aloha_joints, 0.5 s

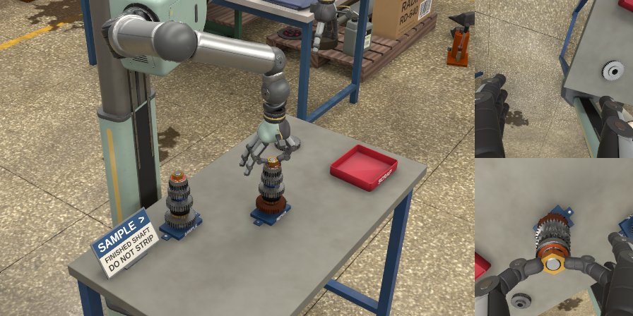R joints 115 37 -126 105 -65 15 -67, 526 -224 1001, -1 1 -100, -75 -66 0, 23, tips 0 -22 129, 23 81 144, 0 19 130, -23 81 144. L joints 141 64 -135 113 -85 20 -139, 452 402 1106, 0 0 -100, 0 -100 0, 126, tips 0 76 145, 23 -74 147, 0 -74 147, -23 -74 147. Torso joints 791. Base. Camera 1087 -1655 2048, -35 75 -56, 91 43 0
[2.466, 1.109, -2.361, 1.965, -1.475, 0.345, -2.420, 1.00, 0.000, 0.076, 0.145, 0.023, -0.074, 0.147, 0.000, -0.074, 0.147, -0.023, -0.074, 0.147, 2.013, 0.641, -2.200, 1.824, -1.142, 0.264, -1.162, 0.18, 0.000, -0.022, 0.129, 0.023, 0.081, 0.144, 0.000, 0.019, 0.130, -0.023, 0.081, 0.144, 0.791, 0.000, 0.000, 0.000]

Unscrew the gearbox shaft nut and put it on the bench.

[2.465, 1.108, -2.361, 1.963, -1.475, 0.346, -2.421, 1.00, 0.000, 0.076, 0.145, 0.023, -0.074, 0.147, 0.000, -0.074, 0.147, -0.023, -0.074, 0.147, 2.029, 0.631, -2.224, 1.826, -1.122, 0.265, -2.232, 0.06, 0.000, -0.007, 0.120, 0.023, 0.077, 0.145, 0.000, -0.004, 0.117, -0.023, 0.077, 0.145, 0.791, 0.000, 0.000, 0.000]
